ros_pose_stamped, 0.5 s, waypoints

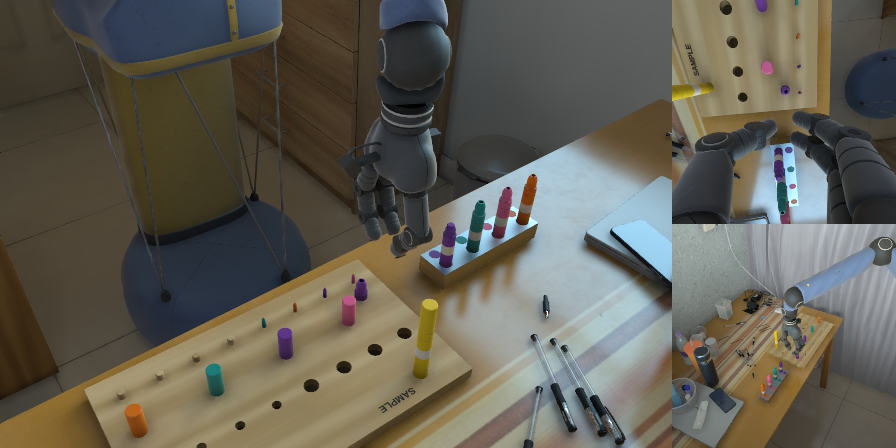R 856 -43 124, -5 0 -100, -99 10 5, 18, tips 0 -21 177, 15 20 178, -15 19 178. Base. Camera 1369 -462 686, -65 42 -64, 54 84 0
pose: {position: {x: 0.8561, y: -0.0427, z: 0.1245}, orientation: {x: 0.670, y: -0.742, z: -0.017, w: 0.019}}
gripper: {position: 0.0179}
thumb: {thumb_x: 0.0000, thumb_y: -0.0208, thumb_z: 0.1766}
index: {index_x: 0.0152, index_y: 0.0199, index_z: 0.1778}
middle: {middle_x: -0.0152, middle_y: 0.0193, middle_z: 0.1779}
base: {forward: 0.0000, left: 0.0000, turn_left: 0.000}

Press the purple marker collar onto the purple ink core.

pose: {position: {x: 0.8520, y: -0.0817, z: 0.0820}, orientation: {x: 0.657, y: -0.754, z: -0.018, w: 0.020}}
gripper: {position: 0.0175}
thumb: {thumb_x: 0.0000, thumb_y: -0.0205, thumb_z: 0.1768}
index: {index_x: 0.0152, index_y: 0.0200, index_z: 0.1780}
middle: {middle_x: -0.0152, middle_y: 0.0192, middle_z: 0.1780}
base: {forward: 0.0000, left: -0.0001, turn_left: 0.000}
